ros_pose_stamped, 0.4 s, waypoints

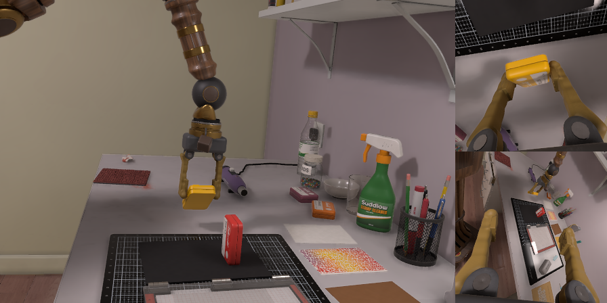R 377 -102 388, -9 91 -40, 89 26 38, 100. L 382 487 90, 2 -8 -100, -66 -75 5, 55. Camera 918 -314 392, -50 84 -21, 85 52 8
right_pose: {position: {x: 0.3768, y: -0.1017, z: 0.3876}, orientation: {x: -0.417, y: -0.726, z: -0.445, w: 0.317}}
right_gripper: {position: 0.1000}
left_pose: {position: {x: 0.3823, y: 0.4867, z: 0.0903}, orientation: {x: 0.935, y: -0.351, z: 0.022, w: 0.035}}
left_gripper: {position: 0.0551}

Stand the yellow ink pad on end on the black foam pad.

right_pose: {position: {x: 0.3768, y: -0.1016, z: 0.3876}, orientation: {x: -0.418, y: -0.726, z: -0.445, w: 0.316}}
left_pose: {position: {x: 0.4096, y: 0.3955, z: 0.0911}, orientation: {x: 0.885, y: -0.368, z: 0.255, w: 0.125}}
left_gripper: {position: 0.0454}
